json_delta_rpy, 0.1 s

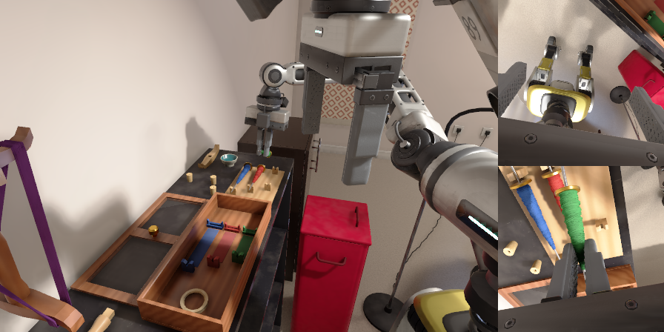R 318 -498 116, 12 10 -99, -87 48 -5, 9. L 341 -22 346, 0 0 -100, 0 -100 0, 110. Base. Camera 464 246 469, -12 -88 -47, -99 14 0

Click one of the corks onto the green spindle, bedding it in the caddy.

{"right": {"position": {"x": 6.6, "y": -3.2, "z": 7.5}, "rotation": {"roll": 3.4, "pitch": -2.3, "yaw": -0.5}, "grip": 0.00}}
